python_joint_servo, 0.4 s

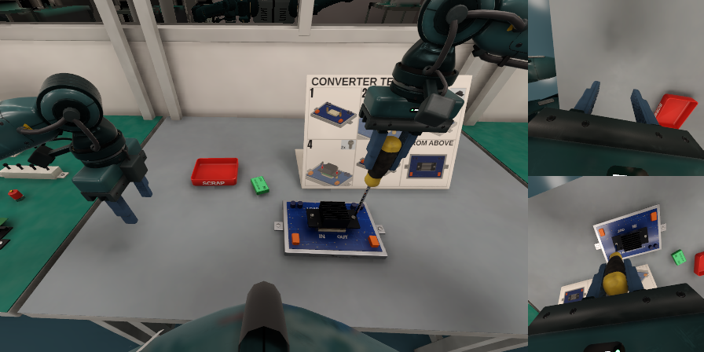R joints 116 50 -97 112 -70 97 -114, 402 -204 1013, 0 0 -100, 8 100 0, 29. L joints 79 61 -69 121 -89 101 -34, 384 250 919, 0 -1 -100, 100 -4 0, 56. Torso joints 315. Base. Head 0 43. Camera 112 0 1249, 73 0 -68, 0 -100 0
right.servo_j([2.022, 0.881, -1.688, 1.946, -1.218, 1.685, -1.990])
right.gripper.move(0.029)
left.servo_j([1.373, 1.068, -1.212, 2.108, -1.557, 1.769, -0.588])
left.gripper.move(0.056)
torso.move(0.315)
base.move(0.000, 0.000, 0.000)
head.move(0.000, 0.750)

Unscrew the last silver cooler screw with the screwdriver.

right.servo_j([2.110, 0.867, -1.800, 1.943, -1.181, 1.625, -1.057])
right.gripper.move(0.000)
left.servo_j([1.370, 1.070, -1.213, 2.110, -1.560, 1.766, -0.588])
torso.move(0.316)
